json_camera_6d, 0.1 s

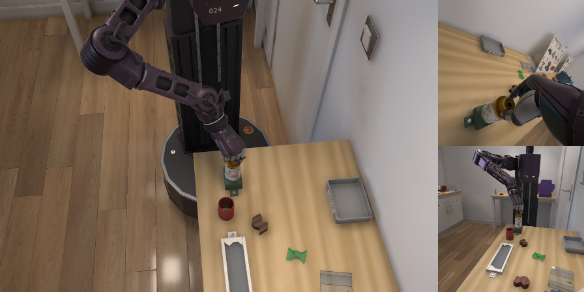R 38 30 1231, 0 58 82, 72 57 -40, 12, tips 13 23 104, 12 58 105, 6 37 53, -8 33 49, -18 34 44. Base. Camera 1146, -1 -58 -81
{"arm": {"position": [0.038, 0.030, 1.231], "rotation": [0.693, -0.589, 0.416, 0.721, 0.568, -0.398], "gripper": 0.012, "thumb": [0.013, 0.023, 0.104], "index": [0.012, 0.058, 0.105], "middle": [0.006, 0.037, 0.053], "ring": [-0.008, 0.033, 0.049], "little": [-0.018, 0.034, 0.044]}, "base": [0.000, 0.000, 0.000]}

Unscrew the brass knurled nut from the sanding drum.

{"arm": {"position": [0.040, 0.030, 1.230], "rotation": [0.421, -0.742, 0.522, 0.907, 0.340, -0.248], "gripper": 0.000, "thumb": [0.013, 0.030, 0.102], "index": [0.013, 0.051, 0.103], "middle": [0.006, 0.037, 0.053], "ring": [-0.008, 0.034, 0.048], "little": [-0.018, 0.034, 0.043]}, "base": [0.000, 0.000, 0.000]}
